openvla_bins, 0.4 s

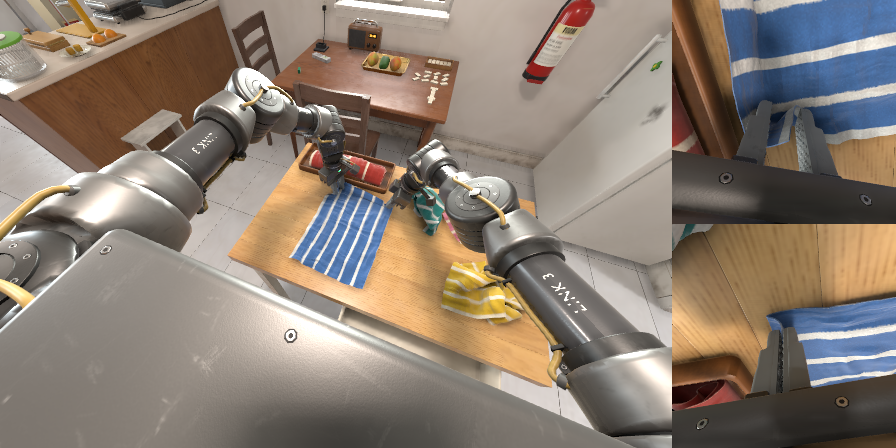R 197 -72 820, -27 39 88, -37 80 -47, 2. L 10 -135 856, 14 54 83, -71 64 -30, 24. Base. Camera 1520, 0 -54 -84

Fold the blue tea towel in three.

128 128 128 128 128 128 0 126 116 110 129 114 121 67 128 128 128
